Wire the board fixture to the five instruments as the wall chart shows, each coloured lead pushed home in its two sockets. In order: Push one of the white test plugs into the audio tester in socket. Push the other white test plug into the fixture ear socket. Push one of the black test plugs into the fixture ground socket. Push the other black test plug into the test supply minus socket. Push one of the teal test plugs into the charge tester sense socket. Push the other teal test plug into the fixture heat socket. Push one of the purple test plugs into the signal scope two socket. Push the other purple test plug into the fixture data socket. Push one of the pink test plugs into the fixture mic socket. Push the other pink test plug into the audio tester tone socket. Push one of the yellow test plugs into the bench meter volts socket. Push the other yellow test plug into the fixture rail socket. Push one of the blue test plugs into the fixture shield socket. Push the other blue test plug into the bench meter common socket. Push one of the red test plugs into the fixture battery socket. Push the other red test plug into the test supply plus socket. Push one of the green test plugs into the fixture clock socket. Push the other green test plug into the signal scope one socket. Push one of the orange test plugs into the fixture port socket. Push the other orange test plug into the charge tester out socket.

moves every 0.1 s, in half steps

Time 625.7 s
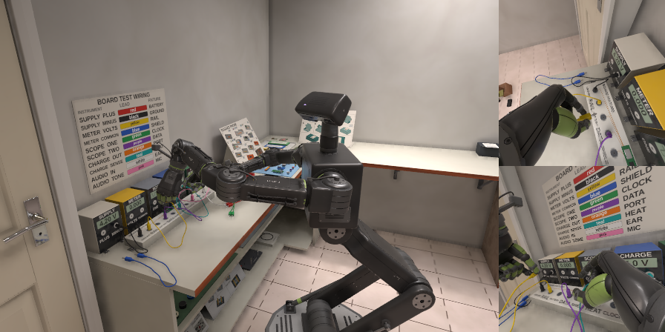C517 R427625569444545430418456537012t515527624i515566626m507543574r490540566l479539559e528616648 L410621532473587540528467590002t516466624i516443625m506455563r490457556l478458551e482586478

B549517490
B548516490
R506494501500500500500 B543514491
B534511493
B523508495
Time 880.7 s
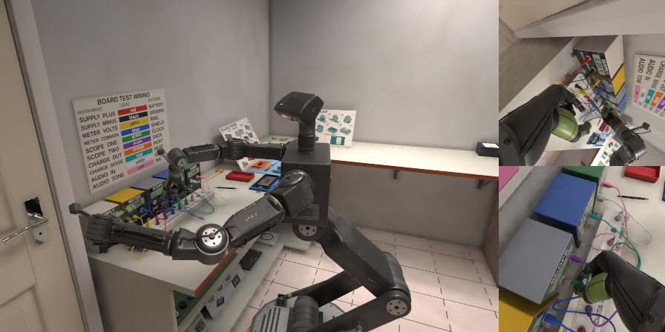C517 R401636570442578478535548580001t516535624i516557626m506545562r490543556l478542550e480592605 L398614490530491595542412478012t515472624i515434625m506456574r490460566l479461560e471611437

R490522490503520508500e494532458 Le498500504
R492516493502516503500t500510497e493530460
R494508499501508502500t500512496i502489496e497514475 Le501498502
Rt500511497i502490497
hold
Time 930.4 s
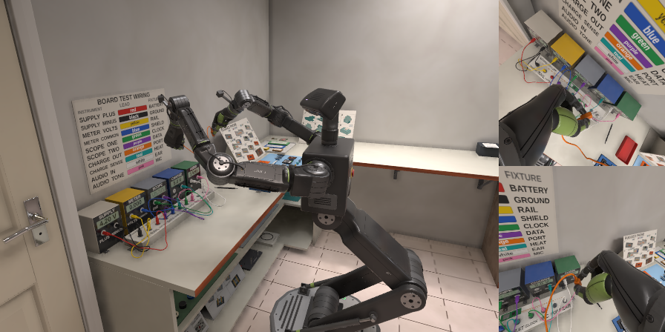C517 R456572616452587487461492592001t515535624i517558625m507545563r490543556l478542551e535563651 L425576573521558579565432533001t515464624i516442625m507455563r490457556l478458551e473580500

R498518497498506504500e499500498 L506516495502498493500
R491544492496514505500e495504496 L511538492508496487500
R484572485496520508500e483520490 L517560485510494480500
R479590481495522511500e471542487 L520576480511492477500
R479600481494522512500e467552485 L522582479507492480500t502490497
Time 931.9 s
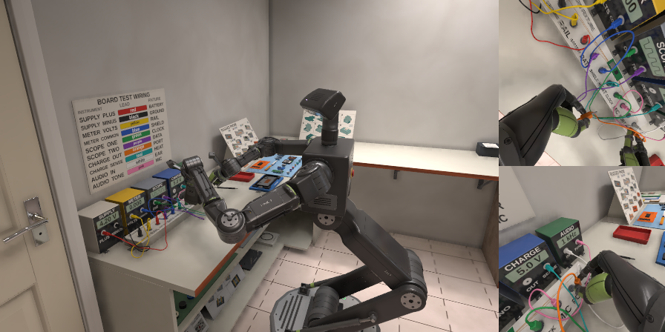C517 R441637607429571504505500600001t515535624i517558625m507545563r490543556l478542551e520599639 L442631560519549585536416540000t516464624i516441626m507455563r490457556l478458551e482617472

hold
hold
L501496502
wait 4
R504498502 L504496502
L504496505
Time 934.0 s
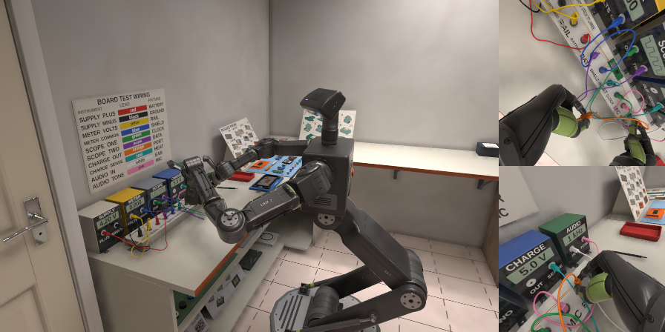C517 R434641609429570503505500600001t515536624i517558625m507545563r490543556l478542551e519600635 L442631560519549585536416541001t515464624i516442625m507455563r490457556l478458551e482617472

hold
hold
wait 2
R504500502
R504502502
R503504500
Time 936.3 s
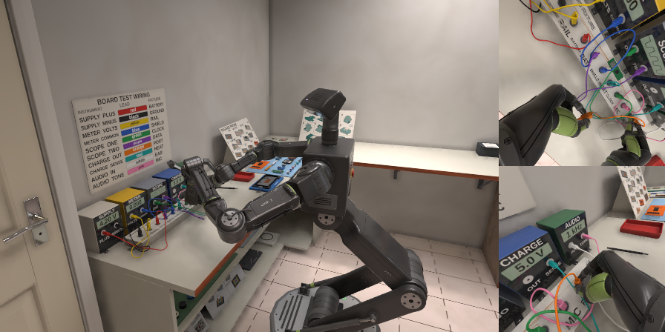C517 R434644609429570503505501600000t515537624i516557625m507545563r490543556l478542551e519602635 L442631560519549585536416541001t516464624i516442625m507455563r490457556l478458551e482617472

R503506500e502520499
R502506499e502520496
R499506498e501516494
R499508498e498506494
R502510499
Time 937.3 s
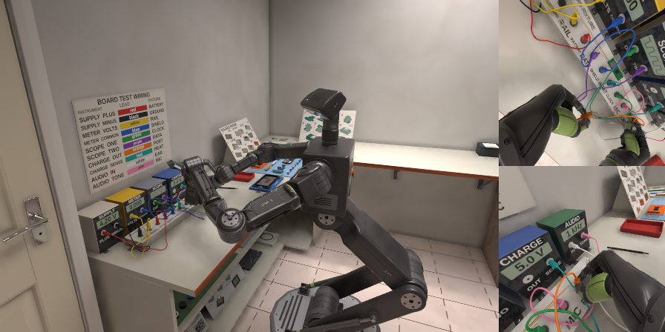C517 R434645608428570503505501600000t515537624i517557625m507545563r490543556l478542550e519606635 L442631560519549585536416541001t516464624i516442625m507455563r490457556l478458551e482617472

R501514494
R501514494
R500516497
hold
R503518498
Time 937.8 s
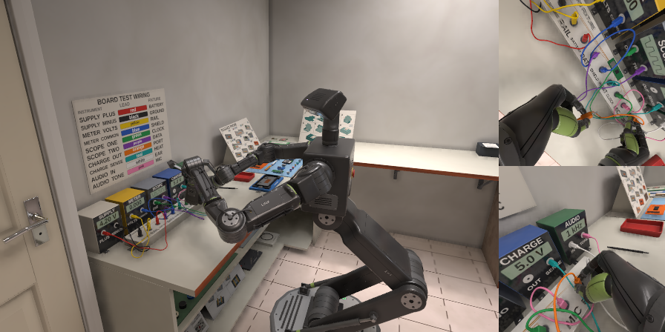C517 R434645608428569504506500600000t515537624i517557625m507545563r490543556l478542550e519606634 L442631560519549585536416541001t516464624i516442625m507455563r490457556l478458551e482617472

R505518496
hold
hold
R502510493
R501510494
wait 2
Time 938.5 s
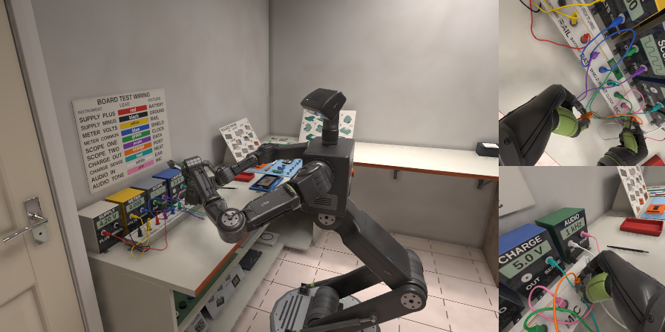C517 R434646608428570504506500600000t515537624i517557625m507545563r490543556l478542550e519607634 L442631560519549585536416541001t516464624i516442625m507455563r490457556l478458551e482617472

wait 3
R503506498t504533484i506467482m500500501l501500501
R504502499t502517493i502482492m500499505r500500503
R503500500t500498500i499501499m499499509r500498508l501498505
R503498500t500491500i499508500m499499506r500499506l501498508
Rt500490501i499509501r500499503
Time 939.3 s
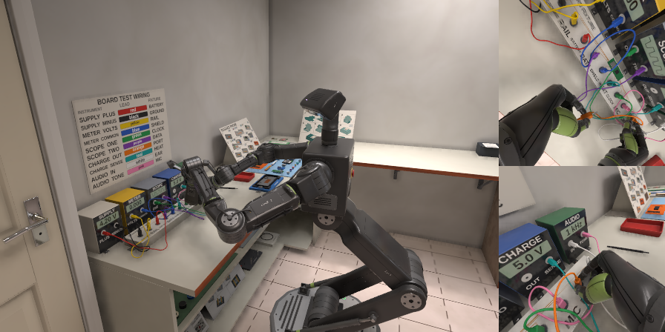C517 R434646608429570503505501600002t515535624i516560625m506543570r490541562l479540555e519607635 L442631560519549585536416541001t516464624i516442625m507455563r490457556l478458551e482617472

Rt500490501i499509501m500500502r500500502
R503496500t500493500m500500502
Rt500495500i500504500m500500502r500500502
Rm500500502r500500502
Rt500501501i500501500m500500502
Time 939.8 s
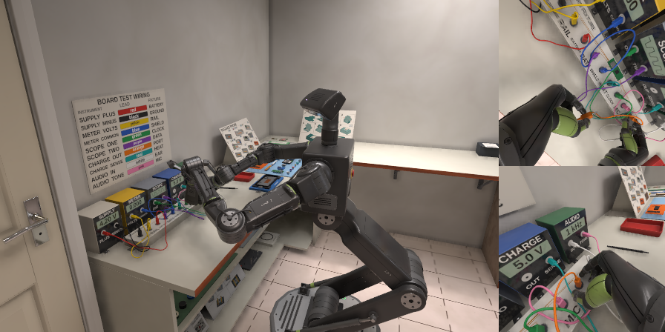C517 R434646608429570503505501600017t515524624i515569626m506543573r490541565l479540559e519607635 L442631560519549585536416541001t516464624i516442625m507455563r490457556l478458551e482617472

Rt500503501r500499501
Ri500499499
R506492501t500503500 L499496506498498501500
R512474503i499498500 L489492518497496502500
R519454509 L476486538492494503500
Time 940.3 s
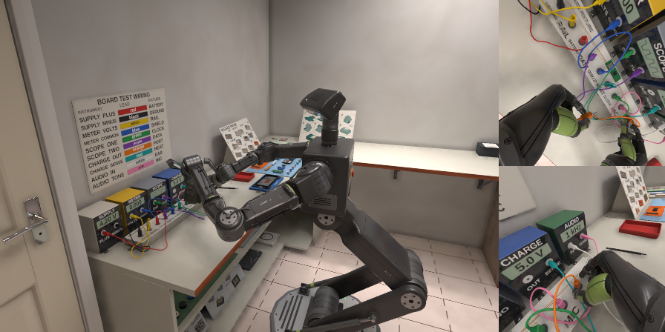C517 R436642608429570503505501600012t515528625i515567625m506543574r490540566l479540559e520606636 L439630563517551584536417543001t516464624i516442625m507455563r490457556l478458551e481617474

R519438519498496504500e512468533 L461480561485490506500
R511430529492492509500i500499500e521466549 L447478576483486510500t503491497
R500434540482486516500e532474564 L441480583481484514500t503489497i501510497
R491442546477480522500e543494572 L443488581479484515500t502487496i501512496
R485446551473478525500e552522571 L447492576477482519500t502486495i502515494
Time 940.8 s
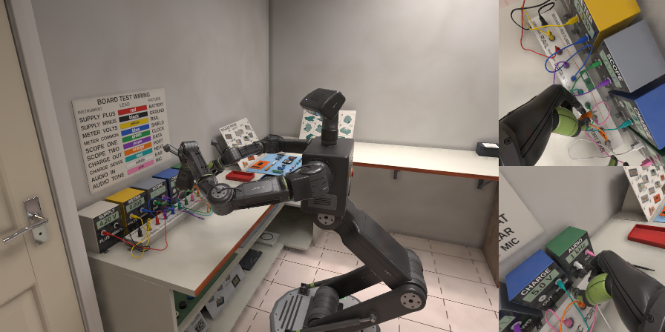C517 R435625617421559485492515599012t515528625i515566625m506543574r490540566l479540559e527599650 L424627583500566575538431561000t517463624i516441625m507455563r490457556l478458551e473607500

R481454551475478526500e552530561 L451502568478482521500t501484494i503517493
R480466544475478526500 L460518557480484520500t501482493i503519492
R485476533477480522500 L469528542485486516500
R493488518486488515500 L481532524493492510500
L490528510
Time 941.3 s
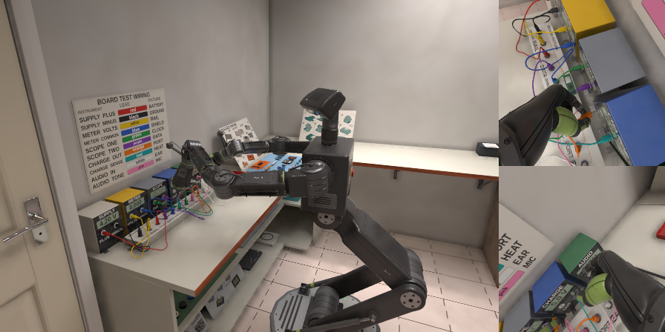C517 R431618626416539462472529592012t515528625i515566625m506543574r490540566l479540559e539605663 L414633595483575564539445574000t517463624i516442625m507455563r490457556l478458551e474601520

L497516500t501486495i503515494
R502498496 Lt500492497i501509497m500499499
Lt500493498i501508498
L503498500
Li501508497
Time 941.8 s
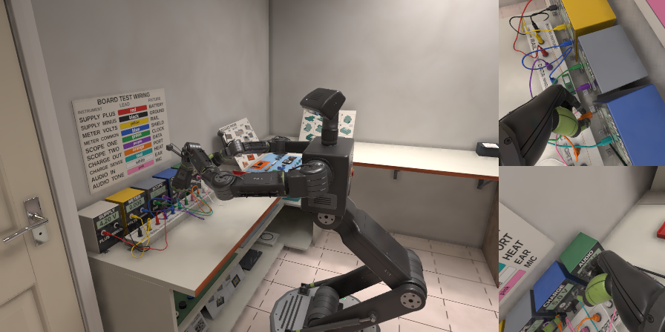C517 R431618626416539463472529592012t515528625i515566625m506543574r490540566l479540559e539605663 L414634595482574565539445574001t517464624i516442625m507454562r490457556l478458551e474603520

Lm500500501
hold
hold
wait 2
R500498497 L502498496
hold
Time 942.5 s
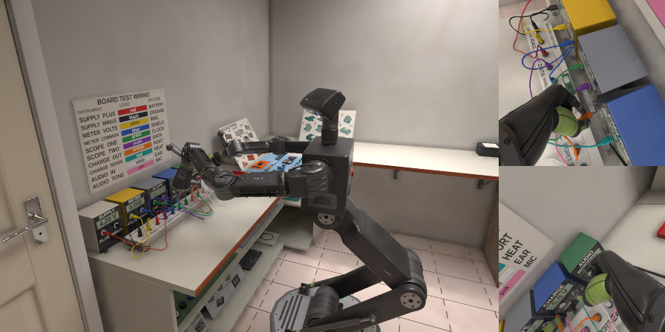C517 R431618625416539463473528592012t515528625i515566625m506543574r490540566l479540559e539606663 L414634595482574565539445574001t516464624i516442625m507454563r490457556l478458551e474603520

hold
hold
L502504503
L504512505500500503500
L504522509501502504500
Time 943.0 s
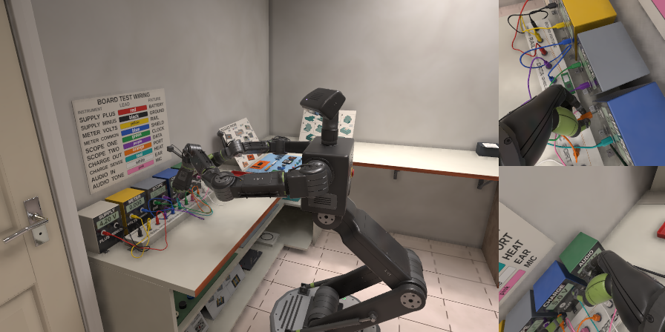C517 R431618625416539463473528592012t515528625i515566625m506543574r490540566l479540559e539606663 L414637596482574565540446574001t516464624i516442625m507454563r490457556l478458551e475604520

L504524512504504505500
L500516510502502503500
L498508507t499491497
hold
hold
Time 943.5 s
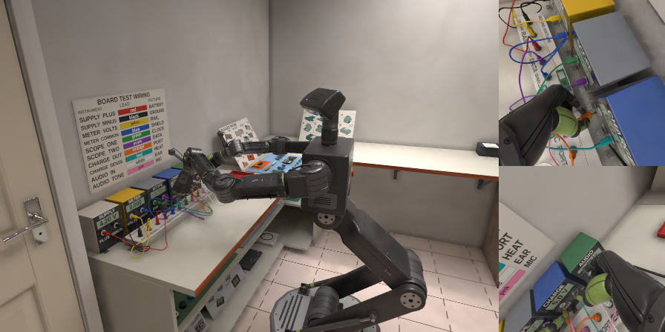C517 R431618625416539463473529592012t515528625i515566625m506543574r490540566l479540559e539606663 L414640598482573566542446573001t515464624i516441625m507454563r490457556l478458551e475606522

L502498499
hold
hold
L500498500
L497496502
L495496504
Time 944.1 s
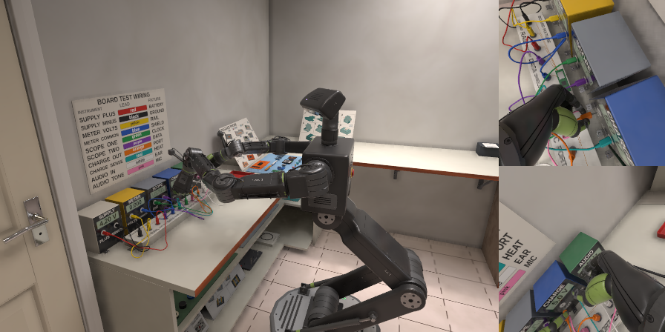C517 R431618625416539463473528592012t515528625i515566625m506543574r490540566l479540559e539606663 L413640598482573566542446573001t515464624i516441625m507454563r490457556l478458551e475606522

L495498504
L494498502
L496496501
hold
L500498500t501491497i501509497
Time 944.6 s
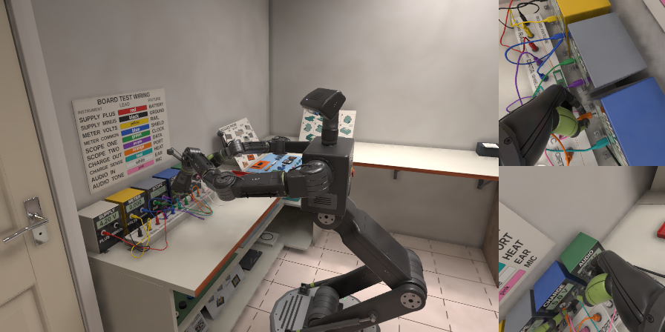C517 R431618625416539463473528592012t515528625i515566625m506543574r490540566l479540559e539606663 L412640599481573566542446573001t515464624i516441625m507454563r490457556l478458551e476605524

Lt502489496i502511496
Lt502487496i502513496
Lt502485495i502515495
Lt502483494i503517494
Lt503478491i504522490
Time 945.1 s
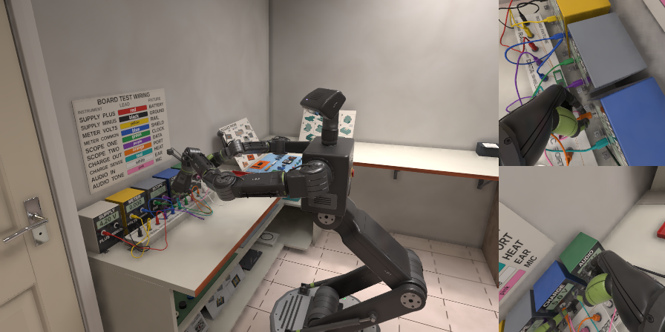C517 R431618625416539463473528592012t515528625i515566625m506543574r490540566l479540559e539606663 L412640599481573566542446573000t514463624i516442625m507454563r490457556l478458551e476605524

L501498502t505468484i507532483
L501498504t505467483i506533482
L502498509t505467483
L502498509
L501496504
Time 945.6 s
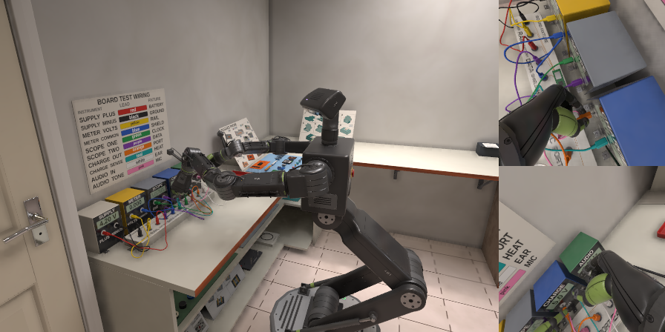C517 R431618625416539463473528592012t515528625i515566625m506543574r490540566l479540559e539606663 L412641600481573565542446573000t514462623i516442625m507454563r490457556l478458551e476605525

L498494501
L499494498
L499494498
L500496500
L502498503
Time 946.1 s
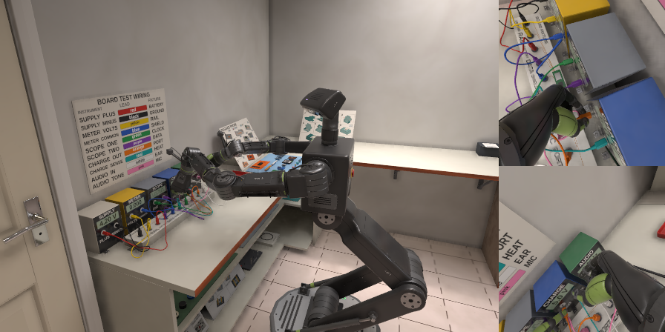C517 R431618625416539463473528592012t515528625i515566625m506543574r490540566l479540559e539606663 L412640599482573565542446573000t514462623i516442625m507454563r490457556l478458551e476605525

hold
hold
hold
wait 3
L500496507t506465481i508535480
L498496511
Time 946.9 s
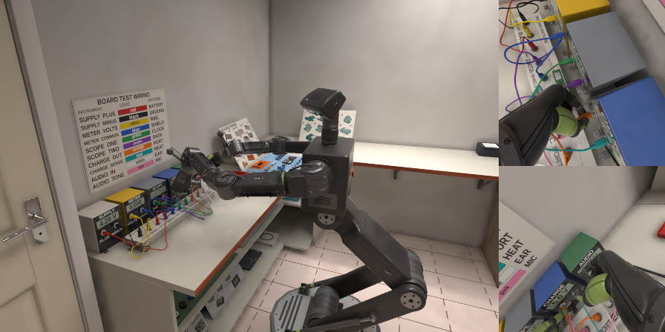C517 R431618625416539463473528592012t515528625i515566625m506543574r490540566l479540559e539606663 L412640600482574565542446573000t514462623i516442625m507454563r490457556l478458551e476605526

L497496512i508536480
L498496511
L499494508
L498494507
L496492505
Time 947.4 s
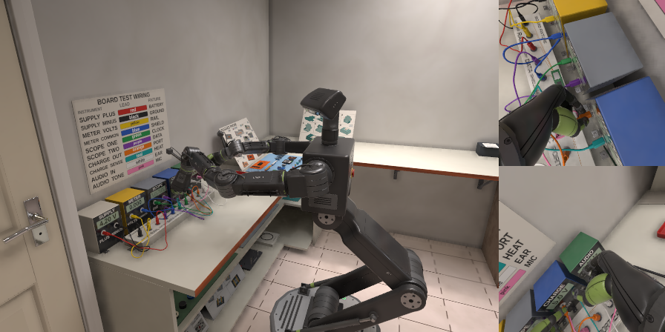C517 R431618625416539463473528592012t515528625i515566625m506543574r490540566l479540559e539606663 L411640601481574565541446573000t515461623i516441625m507454563r490457556l478458551e477604528

hold
L499494508
L498496511
L497496512
L497496512
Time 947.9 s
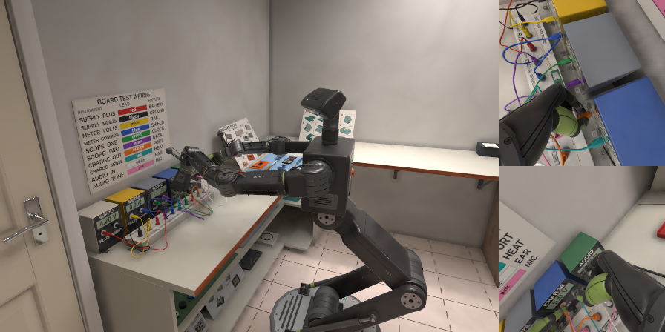C517 R431618625416539463473528592012t515528625i515566625m506543574r490540566l479540559e539606663 L411640601482574565541446573000t514461623i516440626m507454563r490457556l478458551e477603529

L497496512
L497494512502502503500
L495494511
hold
hold
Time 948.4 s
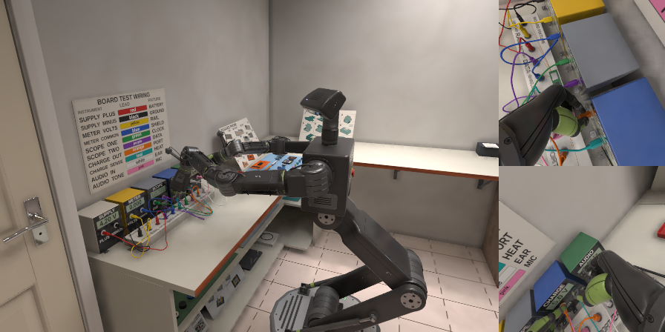C517 R431618625416539463473528592012t515528625i515566625m506543574r490540566l479540559e539606663 L410640601481574565542446573000t515460623i516440626m507454563r490457556l478458551e477603529

L502494509
hold
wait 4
L504496505t502482493i504521492
L506496501t499500500i500501500
L506498498t500502500i500498500
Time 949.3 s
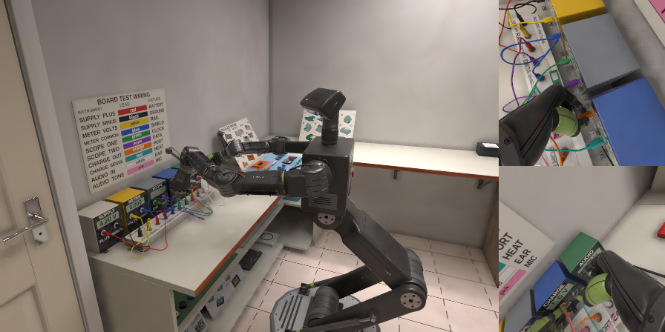C517 R431618625416539463473528592012t515528625i515566625m506543574r490540566l479540559e539606663 L410640601481573565542446573000t515461623i516439626m507454563r490457556l478458551e477603528

L506498498t500504500i499496500
Lt499509500i499494499m500500502r500501502l500501501
Lt499509501m500502507r500503503l501503503
Lt500507501i500498499m500501504r500502506l500501505
Li500501500m499501506r500501504l500501504
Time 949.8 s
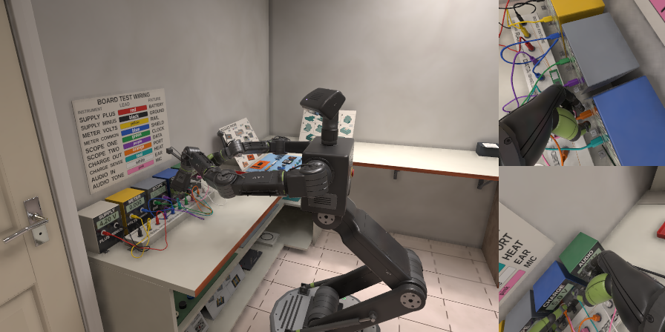C517 R431618626416539463473528592012t515528625i515566625m506543574r490540566l479540559e539606663 L411640601481573566543446572012t514471624i515432625m507456568r490460559l479460554e476604527

Lm499500505r500500503l500499506
Lr500500502l501501506
R503496498 L504494495m500500503r500500502l501501506
R512490499 L505478486m500500502r500500502l500501504
R522482499 L508458477r500500502l500500503e489480475
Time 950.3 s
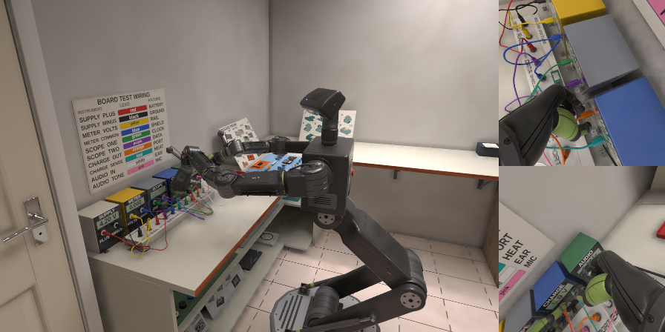C517 R432617626416539463473529592012t515528625i515566625m506543574r490540566l479540559e539605663 L411638600481573565542446573012t515472624i515434626m506456573r490460564l479461561e476603526

R537472500 L517434465r500500502
R550462501 L524414458l500500499
R557456503e525474524 L533410454
R558454502 L539412454500502500500
R561454502 L542416452l500500498
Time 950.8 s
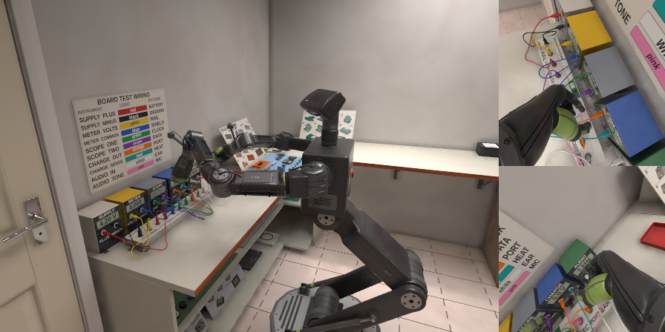C517 R445608626416539463473528592012t515528625i515566625m506543574r490540566l479540559e546601669 L417617589481573566543446573012t515472624i515434626m506456574r490460566l479461561e473597513

R562452504 L545416452
R562452504 L546418451e498462460
R561454502 L545422452e500446456
R547464503 L534440465e503448463
R528480502 L521462477e505462474
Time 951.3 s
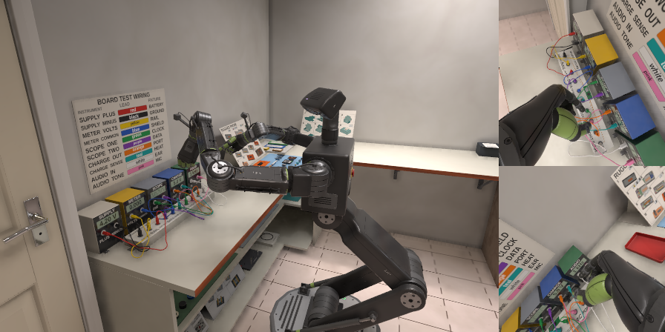C517 R460597627416539463473528592012t515528625i515566625m506543574r490540566l479540559e555595675 L427598578481573566543446573012t515472624i515434626m506456574r490460566l478461560e472586501

R512490499 L510480490
hold
hold
L502498499
hold
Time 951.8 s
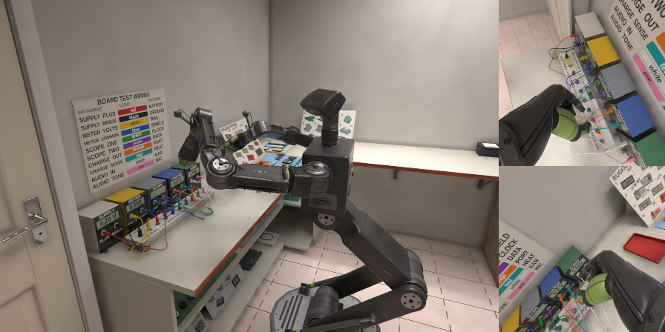C517 R462595627416539463473529592012t515528625i515566625m506543574r490540566l479540559e555595675 L429595576481573566542446572012t515472624i515434626m506456574r490460566l478461560e473583500

hold
hold
hold
hold
hold
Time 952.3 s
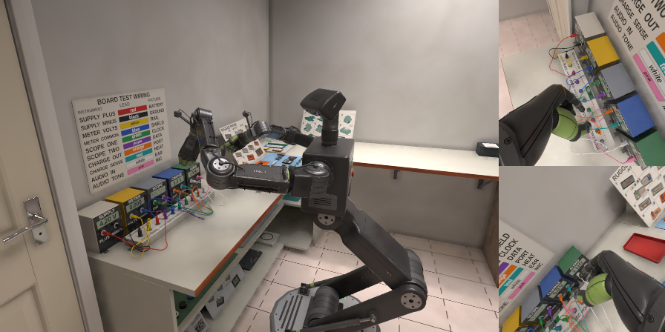C517 R462595627416539463473529592012t515528625i515566625m506543574r490540566l479540559e555595675 L429595576481573566542446572012t515472624i515434626m506456574r490460566l478461560e473583500

done
